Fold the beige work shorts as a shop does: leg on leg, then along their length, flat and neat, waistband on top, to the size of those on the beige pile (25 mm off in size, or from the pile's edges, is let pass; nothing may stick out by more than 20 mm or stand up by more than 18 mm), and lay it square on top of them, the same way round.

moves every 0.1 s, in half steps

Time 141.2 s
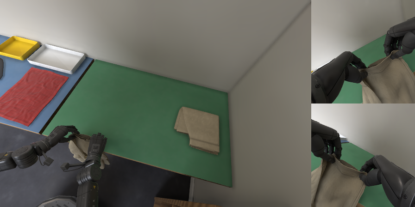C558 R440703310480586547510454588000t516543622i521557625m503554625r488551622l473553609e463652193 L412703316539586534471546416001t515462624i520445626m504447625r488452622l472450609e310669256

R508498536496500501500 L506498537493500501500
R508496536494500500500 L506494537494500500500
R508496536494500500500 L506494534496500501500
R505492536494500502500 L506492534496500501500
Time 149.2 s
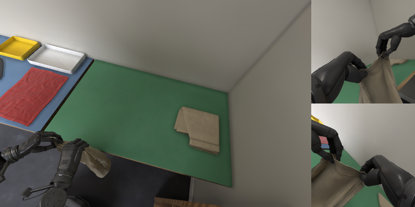C558 R434669291508580559489442581000t516543622i521557625m503554625r488551622l473553609e476643177 L408677297580555523467574441000t515461624i520445626m504446625r488452622l472451609e289676243

hold
R499508498500500503500 L499504498498500504500
R502520499500500506500 L499512498499498508500
R502530499498500510500 L498520501499496514500
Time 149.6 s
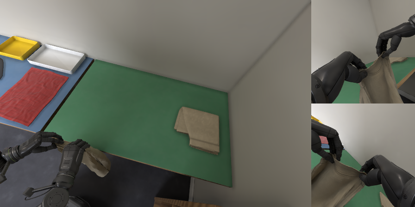C558 R435672291506581559491442581000t516543622i521557625m503554625r488551622l473553609e476644176 L408679297578558524464572441000t515461624i520445626m504446625r488452622l472451609e288675244

R502534499498500513500 L498522501499496517500
R503538503499502514500 L500526503497496518500
R504544505498502515500 L500530506497494521500
R505546506498502515500 L499534508496494522500e505476539
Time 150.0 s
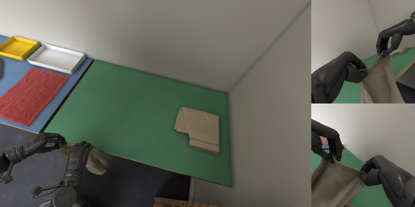C558 R435680292498582557498443582000t516543622i521557625m503554625r488551622l473553609e474649175 L408686298568569525457565438000t515461624i520445626m504446625r488452622l472451609e289672249

R507546508496500517500 L499534511496496522500
R504548510496500517500 L502532514496498520500
R505546514495502515500 L503530516495498518500
R505542514493502514500 L505530517493500514500
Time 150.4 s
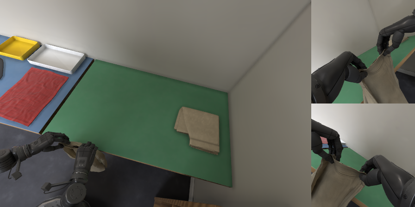C558 R436691295488583554505446584000t516543622i521557625m503554625r488551622l473553609e471653175 L408694301557578524450557435000t515461624i520445626m504446625r488452622l472451609e291667256

R505538517492502512500 L504528523492500512500
R507536523491502511500 L505526527489500509500
R508534530491500511500 L506522534487498506500
R510530539489500509500 L509522540486496505500
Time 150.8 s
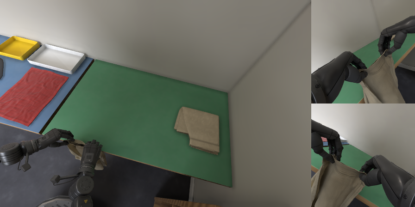C558 R437698299483585550509451587000t516543622i521557625m503554625r488551622l473553609e469653181 L410699306553583518447549431000t515461624i520445626m504447625r488452622l472451609e295664261

R510526545487500509500 L509520543484494503500
R510524547484502506500 L510518545483492502500
R511520549484502506500 L508516549483492502500
R508516549486500505500 L510512547484492500500e535470528
